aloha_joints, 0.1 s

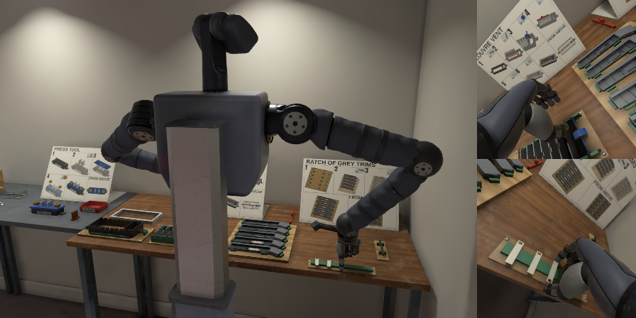R joints -12 79 -58 116 -28 -41 111, 272 -375 22, 0 0 -100, 100 -8 0, 28, tips 15 17 125, 15 77 126, 6 43 74, -10 40 66, -21 39 59. L joints 52 50 -101 130 7 -77 94, 380 150 124, 0 0 -100, -100 4 0, 44, tips 15 -18 124, 21 -76 125, 4 -76 125, -13 -77 122, -28 -79 109. Torso joints 841. Base. Camera -929 -317 705, 94 24 -25, 25 -97 -2
[0.910, 0.881, -1.757, 2.264, 0.115, -1.338, 1.634, 0.46, 0.015, -0.018, 0.124, 0.021, -0.076, 0.125, 0.004, -0.076, 0.125, -0.013, -0.077, 0.122, -0.028, -0.079, 0.109, -0.207, 1.375, -1.020, 2.030, -0.494, -0.710, 1.935, 0.29, 0.015, 0.017, 0.125, 0.015, 0.077, 0.126, 0.006, 0.043, 0.074, -0.010, 0.040, 0.066, -0.021, 0.039, 0.059, 0.841, 0.000, 0.000, 0.000]

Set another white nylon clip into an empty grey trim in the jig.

[0.910, 0.882, -1.757, 2.264, 0.115, -1.337, 1.634, 0.46, 0.015, -0.018, 0.124, 0.021, -0.076, 0.125, 0.004, -0.076, 0.125, -0.013, -0.077, 0.122, -0.028, -0.079, 0.109, -0.207, 1.375, -1.020, 2.030, -0.494, -0.711, 1.935, 0.13, 0.015, 0.020, 0.124, 0.015, 0.074, 0.125, 0.006, 0.043, 0.072, -0.010, 0.041, 0.064, -0.021, 0.039, 0.058, 0.841, 0.000, 0.000, 0.000]
